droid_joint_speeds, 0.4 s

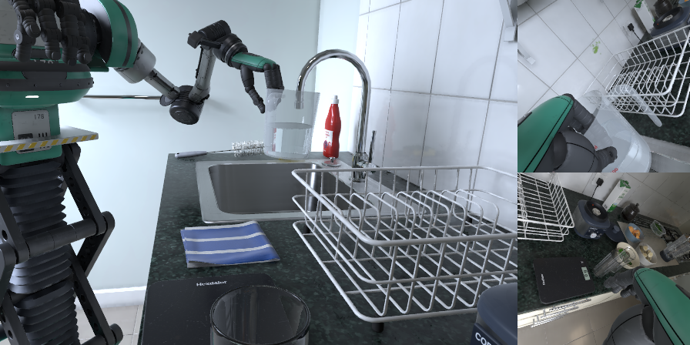R joints 100 59 -75 117 -108 87 -124, 475 -183 483, 0 0 -100, 100 0 0, 96, tips 15 -12 123, 21 106 124, 4 106 125, -13 107 122, -28 104 102. L joints 9 50 6 135 36 -81 32, 463 296 395, 31 1 -95, -95 -4 -31, 0, tips 17 -37 124, 17 -52 125, 5 -47 124, -13 -47 122, -27 -50 109. Torso joints 349. Camera 928 -426 468, -54 80 -25, 83 56 3

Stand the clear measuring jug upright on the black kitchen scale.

[-0.04, 0.23, 0.03, -0.08, 0.06, -0.11, -0.29, 0.00, 0.000, 0.000, 0.000, 0.000, 0.000, 0.000, 0.000, 0.000, 0.000, 0.000, 0.000, 0.000, 0.000, 0.000, 0.000, 1.06, -0.36, -0.88, -0.34, -0.15, -0.31, 0.04, 1.00, -0.003, 0.000, -0.002, 0.000, 0.000, 0.000, -0.001, 0.000, -0.002, 0.000, 0.000, 0.000, 0.000, 0.000, 0.000, 0.001]
